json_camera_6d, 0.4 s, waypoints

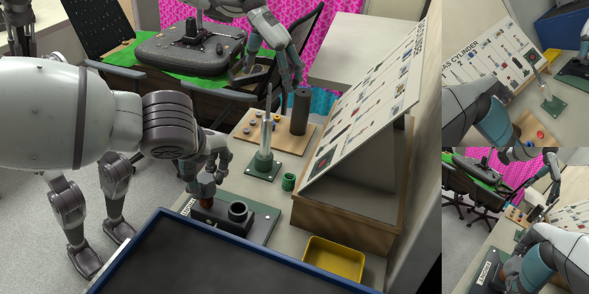R -33 74 745, 2 78 62, 53 -53 66, 38, tips 21 28 153, 30 88 155, 6 86 154. L 123 -185 928, 1 78 62, -74 -41 53, 119, tips 21 13 152, 30 -130 154, 6 -130 154. Base. Camera 637, -1 -78 -62
{"right": {"position": [-0.033, 0.074, 0.745], "rotation": [-0.850, -0.316, 0.421, 0.526, -0.534, 0.662], "gripper": 0.038, "thumb": [0.021, 0.028, 0.153], "index": [0.030, 0.088, 0.155], "middle": [0.006, 0.086, 0.154]}, "left": {"position": [0.123, -0.185, 0.928], "rotation": [-0.673, 0.463, -0.576, -0.739, -0.412, 0.532], "gripper": 0.119, "thumb": [0.021, 0.013, 0.152], "index": [0.030, -0.130, 0.154], "middle": [0.006, -0.130, 0.154]}, "base": [0.000, 0.000, 0.000]}

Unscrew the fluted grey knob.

{"right": {"position": [-0.033, 0.075, 0.746], "rotation": [-0.966, -0.146, 0.214, 0.258, -0.606, 0.753], "gripper": 0.021, "thumb": [0.023, 0.051, 0.147], "index": [0.029, 0.072, 0.151], "middle": [0.006, 0.079, 0.152]}, "left": {"position": [0.124, -0.185, 0.928], "rotation": [-0.673, 0.464, -0.576, -0.739, -0.412, 0.532], "gripper": 0.119, "thumb": [0.021, 0.013, 0.152], "index": [0.030, -0.130, 0.154], "middle": [0.006, -0.130, 0.154]}, "base": [0.000, 0.000, 0.000]}
